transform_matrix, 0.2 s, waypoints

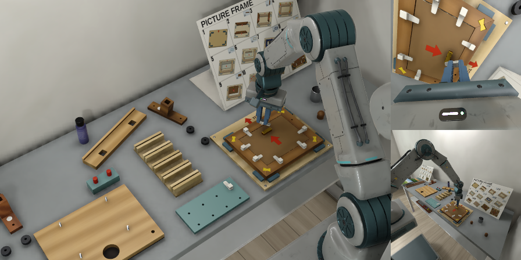R 567 -173 74, 0 0 -100, 86 51 0, 11. Base. Camera -223 643 1224, 55 -40 -73, -58 -81 0
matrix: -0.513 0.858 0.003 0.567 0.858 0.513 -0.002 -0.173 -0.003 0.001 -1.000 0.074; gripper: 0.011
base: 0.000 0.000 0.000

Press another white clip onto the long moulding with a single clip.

matrix: -0.264 0.964 0.005 0.579 0.964 0.264 0.001 -0.200 -0.001 0.005 -1.000 0.068; gripper: 0.000
